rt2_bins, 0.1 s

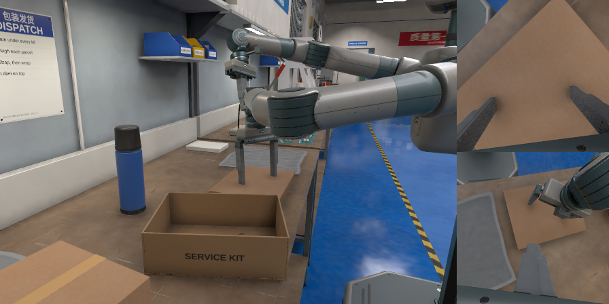R 691 77 255, -23 29 -93, 34 92 20, 0. L 583 214 43, -9 5 -100, 52 85 0, 127. Camera 283 1140 383, 39 -88 -26, -91 -41 0

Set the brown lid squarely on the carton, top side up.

0 127 134 121 136 137 118 255 131 137 128 128 128 110 0
